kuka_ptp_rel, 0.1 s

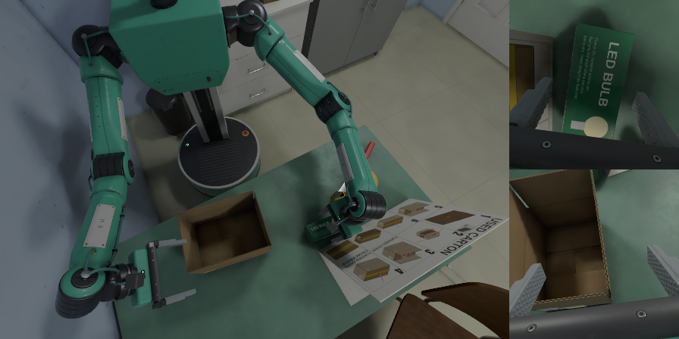R joints 69 2 -12 51 -117 106 -67, 775 -64 1043, -6 73 -68, 100 9 1, 110. L joints 60 37 -44 61 -109 94 -69, 733 378 847, 3 -27 -96, -99 -14 1, 86. Torso joints 597. Base. Camera 831 119 1658, -41 6 -91, 21 98 -3

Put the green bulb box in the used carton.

L: PTP_REL {A1 -0.58, A2 -0.41, A3 -0.32, A4 -0.55, A5 -0.21, A6 -1.03, A7 -0.26}
